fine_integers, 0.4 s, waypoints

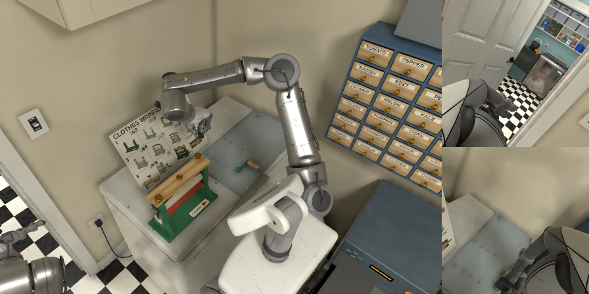R 545 -190 338, 0 -1 -100, 6 -100 1, 5, tips 17 41 134, 25 61 136, 7 61 135, -11 47 60. L 605 422 376, 62 -65 -44, -69 -72 7, 104, tips 9 10 133, 25 -112 135, 6 -113 135, -11 -113 131. Base. Camera -74 334 1124, 47 -49 -73, -71 -70 1
54539,-18964,33791,31269,1013,-17,456,1689,4052,13413,2513,6109,13581,658,6146,13485,-1081,4698,6025,60542,42178,37572,21878,-8283,13203,10370,877,991,13309,2491,-11244,13485,649,-11257,13531,-1139,-11319,13131,0,0,0

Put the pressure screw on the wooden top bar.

51635,-6000,32552,31371,859,-49,0,1689,6153,12613,2277,4802,13081,607,5298,13072,-1080,4705,6027,60533,42201,37580,21876,-8298,13203,10370,877,987,13310,2492,-11248,13484,649,-11251,13532,-1139,-11318,13131,-5,-3,-3
